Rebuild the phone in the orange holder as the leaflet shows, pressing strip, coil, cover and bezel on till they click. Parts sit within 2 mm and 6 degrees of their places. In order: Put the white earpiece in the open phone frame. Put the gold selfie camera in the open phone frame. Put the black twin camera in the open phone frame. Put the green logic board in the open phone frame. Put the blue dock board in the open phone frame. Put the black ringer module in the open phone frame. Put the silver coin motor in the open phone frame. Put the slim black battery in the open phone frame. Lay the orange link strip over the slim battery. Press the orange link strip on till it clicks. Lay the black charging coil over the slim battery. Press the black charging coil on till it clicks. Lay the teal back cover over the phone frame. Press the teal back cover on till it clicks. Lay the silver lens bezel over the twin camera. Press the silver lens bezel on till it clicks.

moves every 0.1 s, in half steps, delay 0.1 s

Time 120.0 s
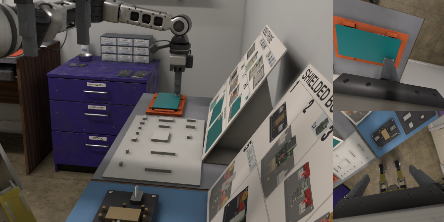C519 R459530405500600500455500411110e409495358 L513592559499600500512501599000e443528571

hold
L500502500
L500506500
L500512500
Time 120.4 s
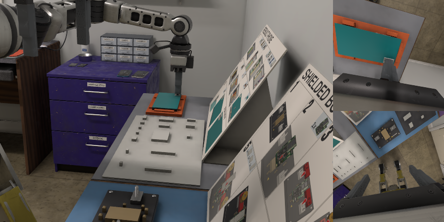C519 R459530405500600500455500411110e409495358 L513593559499600500512501599000e443528571

hold
hold
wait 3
L498490500
L492474499500500500540
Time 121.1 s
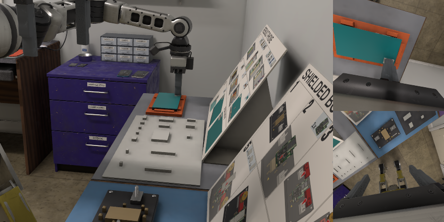C519 R459530405500600500455500411110e409495358 L513594559499600500512500599000e443528571

L469462492500500500540e467488513
L448454487500500500540
L452436491500500500529
L467420495
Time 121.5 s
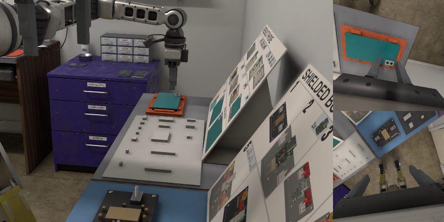C519 R459530405500600500455500411110e409495357 L507586557500600500512500599040e437525573

L469428494
L460452491
L462476491
L471492494
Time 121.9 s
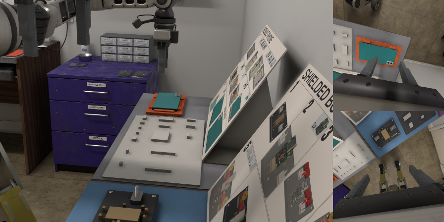C519 R459530405500600500455500411110e409495357 L499572556500600500512500599060e430522574

L485500496
L496500499
hold
hold
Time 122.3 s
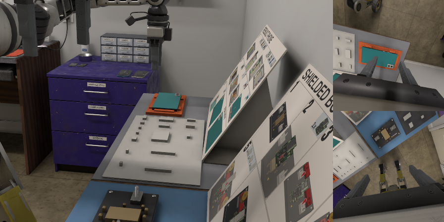C519 R459530405500600500455500411110e409495357 L495571555499600500512500599060e426521575

hold
hold
hold
hold
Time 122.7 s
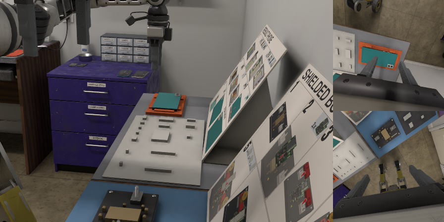C519 R459530405500600500455500411110e409495357 L495571555499600500512500599060e426521575

hold
hold
hold
hold
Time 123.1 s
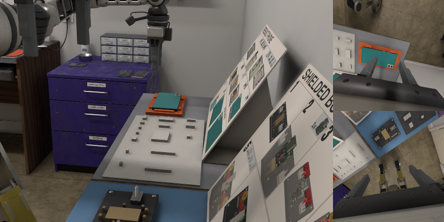C519 R459530405500600500455500411110e409495357 L495571555499600500512500599060e426521575

done
